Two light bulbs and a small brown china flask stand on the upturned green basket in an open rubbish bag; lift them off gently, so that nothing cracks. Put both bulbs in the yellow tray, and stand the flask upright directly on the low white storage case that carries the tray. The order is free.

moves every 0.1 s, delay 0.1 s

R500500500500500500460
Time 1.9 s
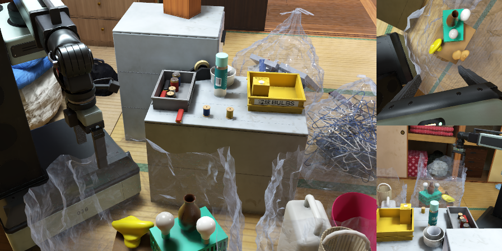C535 R439662450500600500560500420110e428595473

R506500501500501500500
R515500502501503499500
R528500504502507498500
R541500506503510497500
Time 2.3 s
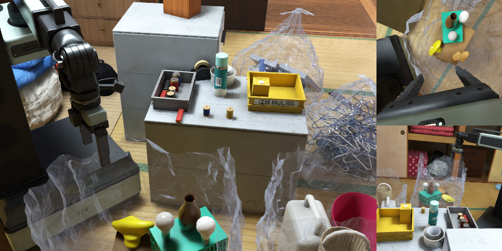C535 R443662451501600501558500418080e430595473

R550499508503511496500
R556499509502512495500
R558499508502513494500
R558498508502513494500
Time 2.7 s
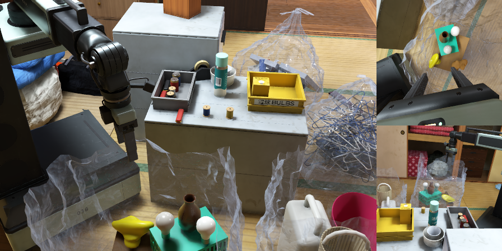C535 R465661454507600503543500410070e444595472

R558498508502513494500
R559498508502514494500
R554498507502513494500
R547498507501511495500
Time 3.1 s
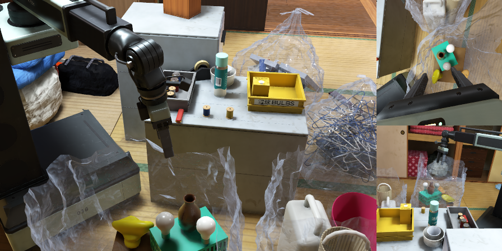C535 R490661458515599504524500403070e461595474

R536498505500508496500
R526498503500505497500
R515499502500503498500
R506499501
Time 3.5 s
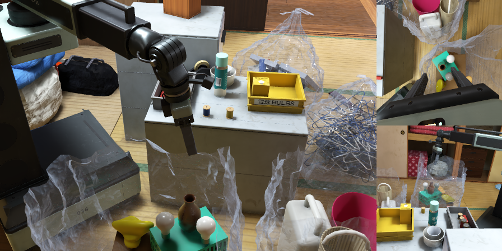C535 R504660460520598503514500401070e473595476

R500499500500500499500
hold
hold
R500501500
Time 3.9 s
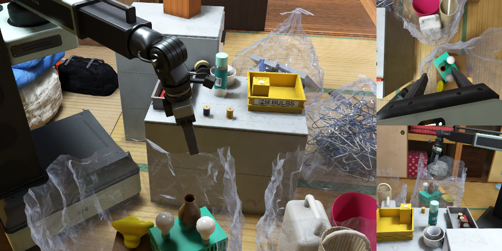C535 R504660460521598503513500401070e473595476

R500506500e500506499
R500512500e500512499
R500518500e501518499
R500523500e502521499
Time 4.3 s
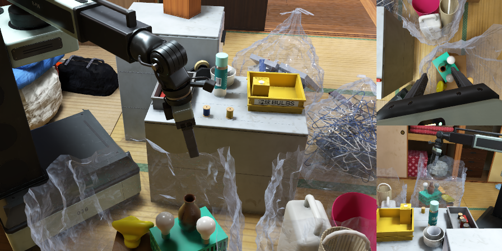C535 R504664460521598503514500401070e473597476

R500528500e503523500
R500530500e503523500
R500530500e503523499
R500528500e501522499
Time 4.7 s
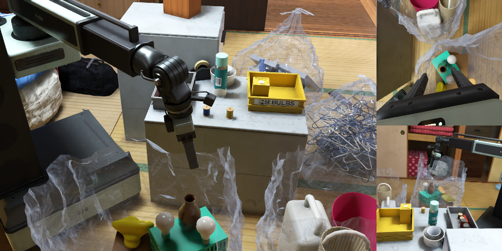C535 R504674460519598502514500401070e474607476

R500528500e500522499
R500529500e501522499
R500528500e501522499
R500528500e501522499
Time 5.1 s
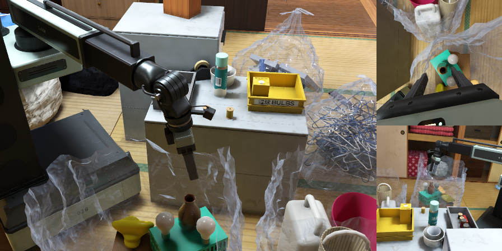C535 R504684460519598503514500401070e474617476

R500529500e501522499
R500528500e501522499
R500528500e501523499
R500528500e501522499
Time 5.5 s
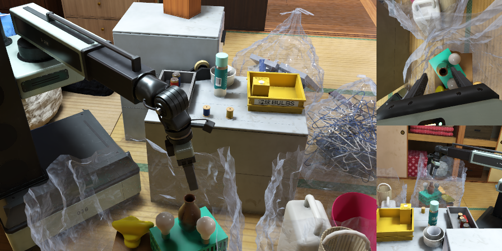C535 R504694460519598503514500401070e474627476

R500527500e501522499
R500524500e499522499
R500518500e498519499
R500510500e499510499
